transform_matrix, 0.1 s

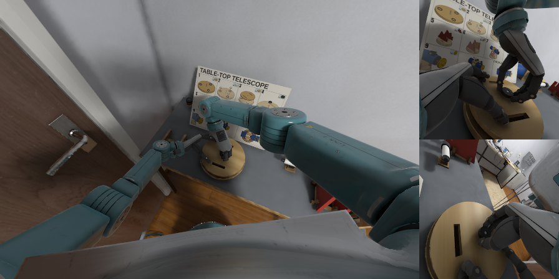R 442 -109 63, 0 0 -100, -96 -27 0, 27, tips 15 25 125, 24 67 126, 6 65 127. L 466 -65 57, -38 -81 -45, -88 46 -8, 96, tips 17 9 123, 24 -106 124, 6 -106 126. Base. Camera 129 -9 654, 55 -7 -83, -13 -99 0
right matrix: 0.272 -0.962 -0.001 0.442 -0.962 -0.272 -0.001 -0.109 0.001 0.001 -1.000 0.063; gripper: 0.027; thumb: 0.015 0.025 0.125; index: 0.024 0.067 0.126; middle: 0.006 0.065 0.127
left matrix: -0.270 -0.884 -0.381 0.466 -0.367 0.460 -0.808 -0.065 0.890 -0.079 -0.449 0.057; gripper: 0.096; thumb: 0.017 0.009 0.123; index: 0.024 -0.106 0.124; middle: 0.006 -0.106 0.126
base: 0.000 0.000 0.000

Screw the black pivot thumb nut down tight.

right matrix: 0.016 -1.000 -0.001 0.443 -1.000 -0.016 0.000 -0.109 0.000 0.001 -1.000 0.063; gripper: 0.010; thumb: 0.016 0.037 0.122; index: 0.023 0.059 0.124; middle: 0.006 0.061 0.124
left matrix: -0.265 -0.884 -0.384 0.465 -0.376 0.462 -0.804 -0.064 0.888 -0.068 -0.455 0.052; thumb: 0.013 0.007 0.123; middle: 0.003 -0.107 0.126
